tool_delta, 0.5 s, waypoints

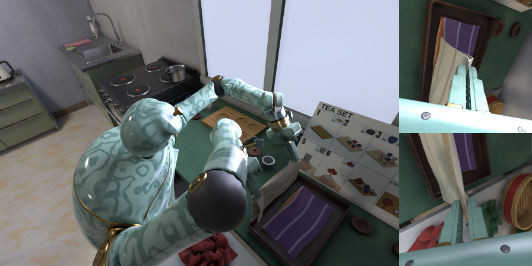R 107 552 354, 37 82 -44, 51 -57 -64, 9. L 270 553 489, 36 82 -46, 53 -58 -62, 2. Base. Camera 1519, -8 64 77, 99 12 0

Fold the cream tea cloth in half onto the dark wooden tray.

R501499499500500500492 L502499500500500500498 B501499499
